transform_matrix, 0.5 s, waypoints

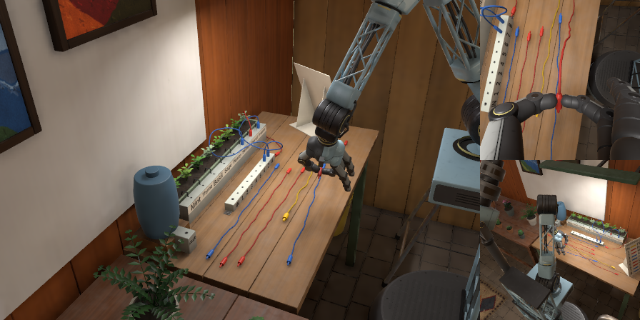R 507 185 957, 18 -38 -91, -98 -14 -13, 5, tips 0 -17 157, 30 95 176, 0 11 159, -30 95 176. Base. Camera 168 1403 1750, 40 -76 -51, -90 -44 -3
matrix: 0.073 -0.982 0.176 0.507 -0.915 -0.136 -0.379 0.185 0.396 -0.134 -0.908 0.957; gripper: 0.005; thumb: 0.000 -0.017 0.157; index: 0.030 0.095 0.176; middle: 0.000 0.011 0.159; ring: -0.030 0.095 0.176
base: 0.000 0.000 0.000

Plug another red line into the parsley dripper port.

matrix: -0.014 -0.967 0.254 0.517 -0.576 -0.200 -0.793 0.206 0.817 -0.158 -0.554 1.080; gripper: 0.000; thumb: 0.000 -0.004 0.150; index: 0.030 0.095 0.177; middle: 0.000 -0.008 0.146
